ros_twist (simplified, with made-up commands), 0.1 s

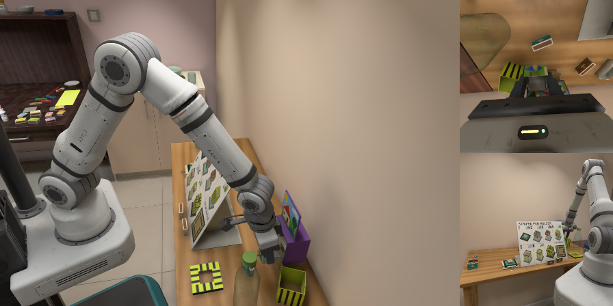R 453 -365 97, 21 -7 -97, 35 94 1, 41. Base. Camera 90 -715 734, 46 70 -55, 84 -54 3

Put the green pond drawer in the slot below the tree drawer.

twist: {linear: {x: 0.015, y: -0.016, z: -0.028}, angular: {x: -0.07, y: -0.33, z: -0.01}}
gripper: {position: 0.039}
cmd_vel: {linear: {x: 0.000, y: 0.000}, angular: {z: 0.00}}
